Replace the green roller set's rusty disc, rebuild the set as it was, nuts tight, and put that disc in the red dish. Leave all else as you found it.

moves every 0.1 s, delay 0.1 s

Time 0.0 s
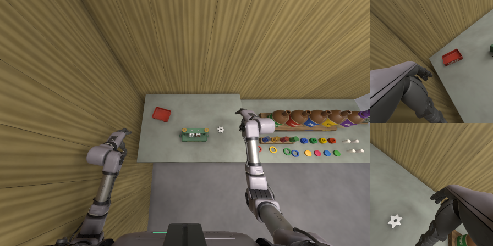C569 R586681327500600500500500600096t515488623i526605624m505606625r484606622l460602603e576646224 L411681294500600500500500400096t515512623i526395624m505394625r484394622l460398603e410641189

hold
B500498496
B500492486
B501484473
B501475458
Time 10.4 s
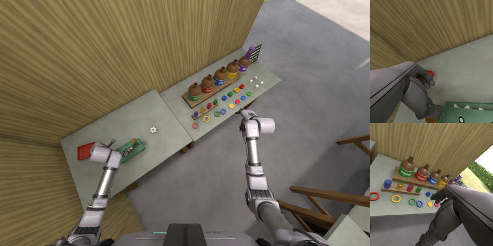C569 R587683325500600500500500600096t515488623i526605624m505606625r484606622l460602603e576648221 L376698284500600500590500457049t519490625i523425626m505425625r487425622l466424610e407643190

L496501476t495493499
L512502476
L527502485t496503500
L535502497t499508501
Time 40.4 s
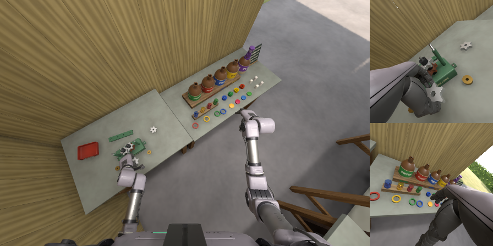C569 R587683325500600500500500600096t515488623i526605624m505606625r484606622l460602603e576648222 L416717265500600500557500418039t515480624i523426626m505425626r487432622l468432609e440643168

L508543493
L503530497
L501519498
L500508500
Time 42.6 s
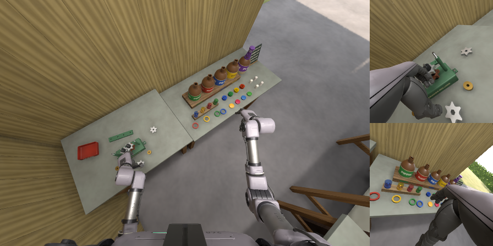C569 R587683325500600500500500600096t515488623i526605624m505606625r484606622l460602603e577648222 L415705269500600500557500418053t515487625i524419626m505419626r486420622l465419610e441643168

L476475542
L476493542
L479511536
L487526523
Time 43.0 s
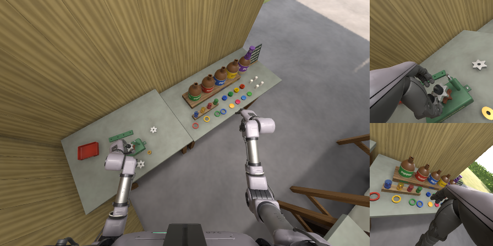C569 R587683325500600500500500600096t515488623i526605624m505606625r484606622l460602603e577648221 L406697286500600500557500418053t515487625i524419626m505419626r486420622l465419609e429648182

L493533512
L499529503
L501521500
L500509500
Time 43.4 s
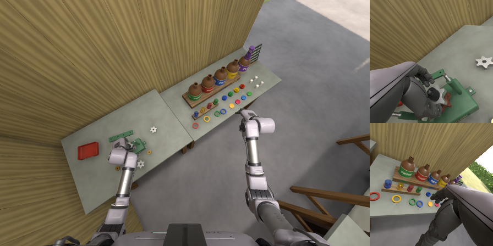C569 R587683325500600500500500600096t515488623i526605624m505606625r484606622l460602603e577648222 L404709291500600499557499418053t515487625i524419626m505419626r486420622l465419609e428649190

hold
hold
L500500499
hold
hold
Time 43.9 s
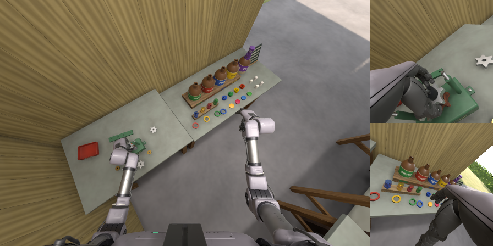C569 R587683325500600500500500600096t515488623i526605624m505606625r484606622l460602603e577648222 L403710291500600500557500418053t515487625i524419626m505419626r486420622l465419609e428650190

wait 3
Lt500496500i500503500m500504500r500504500l501503500
Lt500494500i499507500m500506500r500505500l501506500
Li500505500r500505500l501504500
Lt500495500i499505500m500506500r500505500l501504500
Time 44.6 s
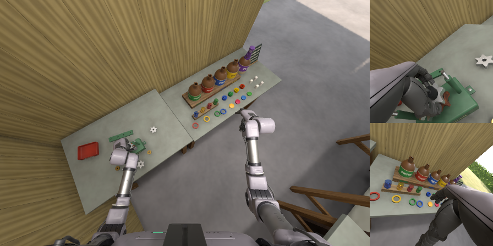C569 R587683325500600500500500600096t515488623i526605624m505606625r484606622l460602603e577648222 L403710290500600500557500418045t515483625i523424626m505423626r487423622l466423610e428649190

Lt500499500i500501500m500501500r501506500l501505500
Lt501494499i500504499m500502499l501505500
Lt501487498i500506499m500503499
Lt501484497i499508499m500505499
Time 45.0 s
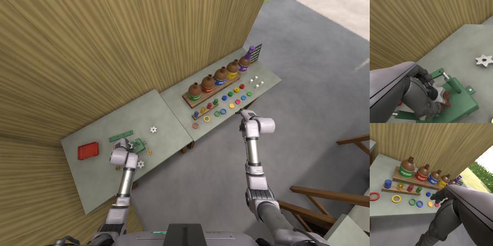C569 R587683325500600500500500600096t515488623i526605624m505606625r484606622l460602603e577648222 L403710290500600500557500418041t515482625i523426625m505424626r487429622l467429610e428649190

L500496500m500505499l500501500
L500490500t501487498m500507499r500503500l501503500
L500481500t501490498m500507498
L500471500
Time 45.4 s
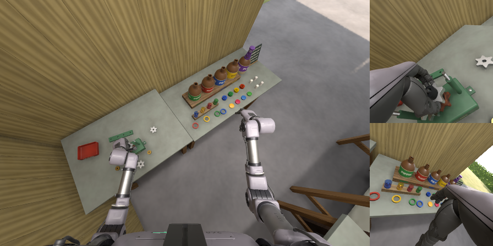C569 R587683325500600500500500600096t515488623i526605624m505606625r484606622l460602603e577648222 L403708290500600500557500418040t515480624i523427626m505424626r487431622l467431610e428649190

L500464500t501488498
L500463499t501486498
L500471492t502484497i499507498
L499484481t502483497
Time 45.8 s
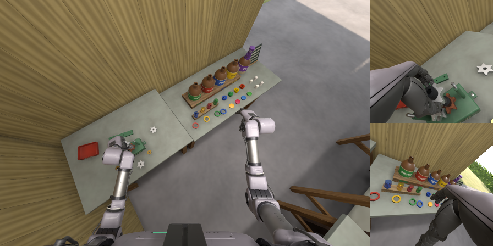C569 R587683325500600500500500600096t515488623i526605624m505606625r484606622l460602603e577648222 L403694290500600500557500418040t515481624i523427626m505425626r487433622l468432610e425648188

L498500468
L497514457
L496525452
L497532452
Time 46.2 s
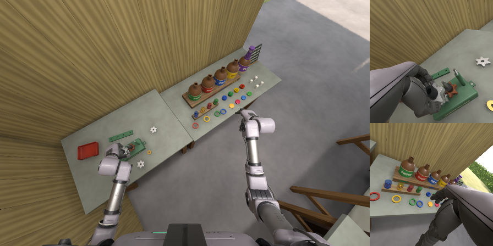C569 R587683325500600500500500600096t515488623i526605624m505606625r484606622l460602603e577648222 L403695276500600500557500418039t515480624i523427625m505425626r487433622l468432610e421644177

L497536457
L498540461
L498544465
L498547469
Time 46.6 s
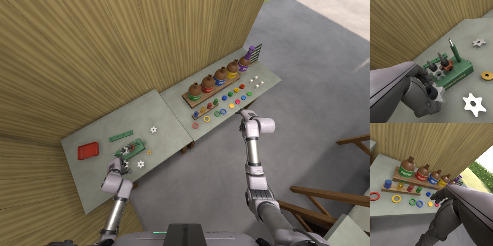C569 R587683325500600500500500600096t515488623i526605624m505606625r484606622l460602603e577648222 L401711259500600500557500418039t515480624i523427625m505425626r487433622l468432610e421637162

L498547476
L499543485
L500534493
L500522498
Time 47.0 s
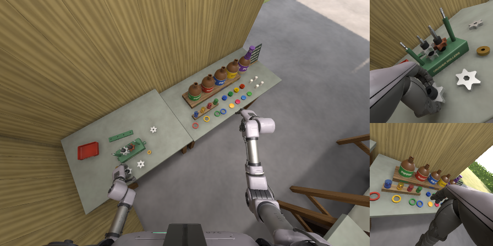C569 R587683325500600500500500600096t515488623i526605624m505606625r484606622l460602603e577648222 L401730250500600500557500418039t515480624i523427625m505425626r487433622l468432610e424637161

L500511500
L499504500
hold
hold
